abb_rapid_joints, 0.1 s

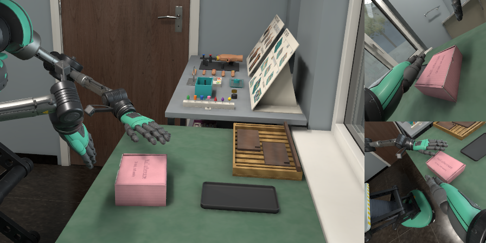R joints 63 73 -56 109 122 -84 10, 356 -205 185, -76 28 -59, 59 67 -44, 30, tips 56 104 74, 27 143 97, 5 154 102, -18 146 97, -40 124 84. L joints 40 49 -54 110 47 -24 5, 526 47 63, 33 -34 -88, -59 65 -48, 30, tips 56 -104 74, 27 -144 96, 4 -153 102, -18 -145 98, -40 -121 88. Torso joints 215. Base. Camera 738 -1159 603, -8 94 -34, 100 9 2
T_ROB_R: MoveAbsJ [63.2,72.7,-56.3,108.9,121.6,-84.2,9.8], vmax, fine, tool0;
T_ROB_R: g_MoveTo 29.5;
T_ROB_R: Set_thumb [55.7,104.0,74.3];
T_ROB_R: Set_index [26.6,143.5,96.8];
T_ROB_R: Set_middle [4.6,153.6,102.1];
T_ROB_R: Set_ring [-17.6,145.7,96.7];
T_ROB_R: Set_little [-39.8,124.2,84.0];
T_ROB_L: MoveAbsJ [40.2,48.7,-54.3,109.8,47.0,-23.7,5.2], vmax, fine, tool0;
T_ROB_L: g_MoveTo 29.9;
T_ROB_L: Set_thumb [55.6,-103.8,74.2];
T_ROB_L: Set_index [27.0,-144.0,96.1];
T_ROB_L: Set_middle [4.4,-153.3,101.8];
T_ROB_L: Set_ring [-17.7,-144.6,97.5];
T_ROB_L: Set_little [-39.5,-120.9,87.9];
Set_torso [214.9];
Set_base [0.0,0.0,0.0];

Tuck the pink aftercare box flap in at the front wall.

T_ROB_R: MoveAbsJ [63.3,72.6,-56.3,108.8,121.5,-84.4,9.8], vmax, fine, tool0;
T_ROB_R: g_MoveTo 29.2;
T_ROB_R: Set_thumb [55.7,104.2,74.5];
T_ROB_R: Set_index [26.7,142.8,97.3];
T_ROB_R: Set_middle [4.5,153.7,101.5];
T_ROB_R: Set_ring [-17.6,144.7,97.7];
T_ROB_R: Set_little [-39.8,124.4,83.9];
T_ROB_L: MoveAbsJ [40.2,58.0,-54.4,114.7,54.2,-20.5,3.0], vmax, fine, tool0;
T_ROB_L: Set_thumb [55.8,-103.6,74.2];
T_ROB_L: Set_index [26.9,-143.5,97.5];
T_ROB_L: Set_middle [4.3,-153.3,101.7];
T_ROB_L: Set_ring [-17.7,-144.5,97.6];
T_ROB_L: Set_little [-40.0,-122.9,85.1];
